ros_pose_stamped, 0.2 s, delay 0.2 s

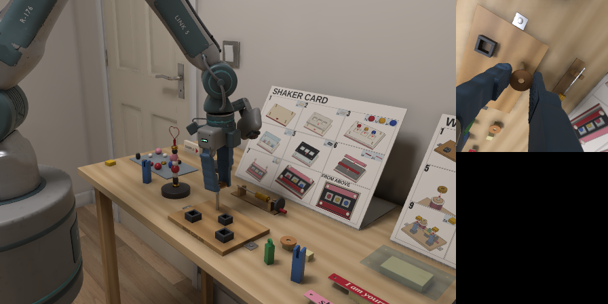R 507 -95 883, 7 3 -100, 86 51 7, 32. Base. Camera 177 -872 1245, 38 87 -32, 92 -40 2
pose: {position: {x: 0.5073, y: -0.0945, z: 0.8829}, orientation: {x: 0.496, y: 0.868, z: 0.029, w: 0.024}}
gripper: {position: 0.0316}
base: {forward: 0.0000, left: 0.0000, turn_left: 0.000}

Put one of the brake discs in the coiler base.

pose: {position: {x: 0.5038, y: -0.0905, z: 0.8657}, orientation: {x: 0.496, y: 0.868, z: 0.032, w: 0.020}}
gripper: {position: 0.0223}
base: {forward: 0.0002, left: 0.0001, turn_left: 0.000}
